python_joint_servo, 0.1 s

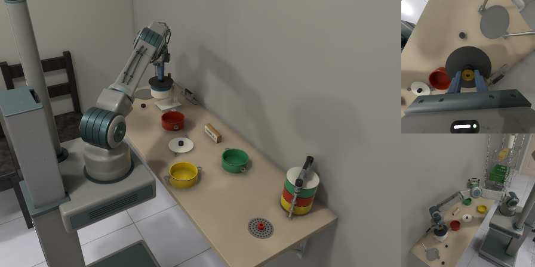R joints -36 63 29 49 -27 74 -77, 528 506 186, 0 -1 -100, 69 72 -1, 29. Torso joints 583. Base. Camera -207 -902 957, 47 67 -58, 83 -55 4
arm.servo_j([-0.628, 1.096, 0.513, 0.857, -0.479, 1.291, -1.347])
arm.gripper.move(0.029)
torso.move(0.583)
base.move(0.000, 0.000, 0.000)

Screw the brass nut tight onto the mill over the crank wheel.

arm.servo_j([-0.661, 1.081, 0.427, 0.858, -0.402, 1.272, -0.905])
arm.gripper.move(0.018)
